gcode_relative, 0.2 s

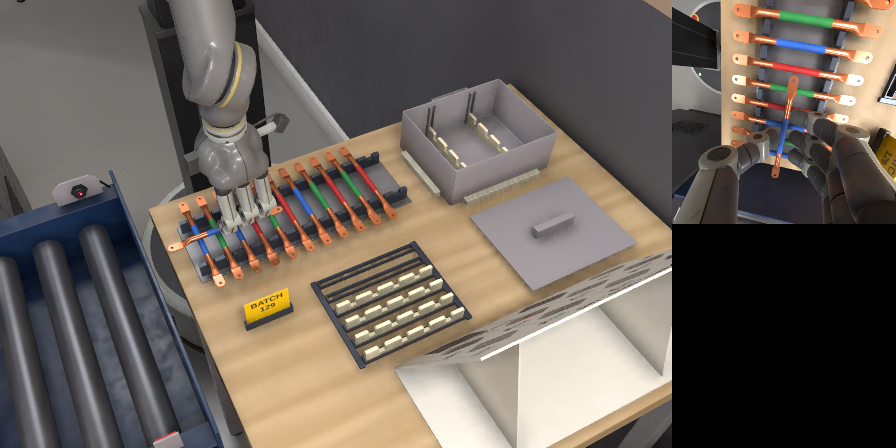R 495 -156 920, -10 -1 -99, 99 10 -10, 12, tips 0 -19 176, 30 16 178, 0 16 178, -30 17 178. Base. Camera 1222 -352 1714, -58 30 -75, 47 88 -1

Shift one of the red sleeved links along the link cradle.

G91 G1 X0.9 Y40.2 Z9.0 A-0.2 B-0.1 C13.6 S12.2
